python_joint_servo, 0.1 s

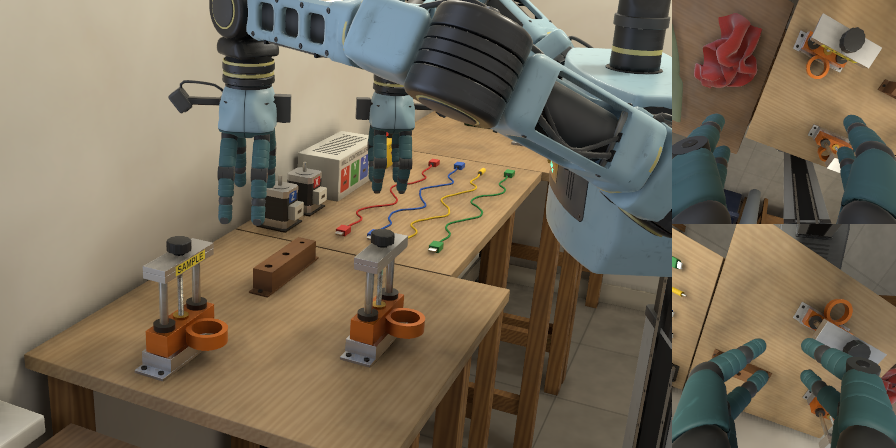R joints 138 51 -122 131 -63 78 154, 345 -164 1071, 0 1 -100, -9 100 1, 33, tips 19 -25 131, 19 25 131, -19 25 131, -19 -25 131. L joints 121 24 -110 77 -61 91 -42, 524 110 1131, 0 0 -100, 0 -100 0, 112, tips 19 66 131, 19 -66 131, -19 -66 131, -19 66 131. Torso joints 721. Base. Camera 404 1100 1477, 1 -93 -36, -100 -3 4
right.servo_j([2.410, 0.894, -2.130, 2.286, -1.104, 1.359, 2.680])
right.gripper.move(0.033)
right.move_thumb(0.019, -0.025, 0.131)
right.move_index(0.019, 0.025, 0.131)
right.move_middle(-0.019, 0.025, 0.131)
right.move_ring(-0.019, -0.025, 0.131)
left.servo_j([2.111, 0.412, -1.921, 1.337, -1.068, 1.581, -0.730])
left.gripper.move(0.112)
left.move_thumb(0.019, 0.066, 0.131)
left.move_index(0.019, -0.066, 0.131)
left.move_middle(-0.019, -0.066, 0.131)
left.move_ring(-0.019, 0.066, 0.131)
torso.move(0.721)
base.move(0.000, 0.000, 0.000)

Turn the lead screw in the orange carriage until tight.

right.servo_j([2.430, 0.980, -2.160, 2.306, -1.133, 1.409, 2.631])
right.move_thumb(0.019, -0.024, 0.131)
right.move_index(0.019, 0.024, 0.131)
right.move_middle(-0.019, 0.026, 0.131)
left.servo_j([2.111, 0.411, -1.921, 1.335, -1.068, 1.582, -0.731])
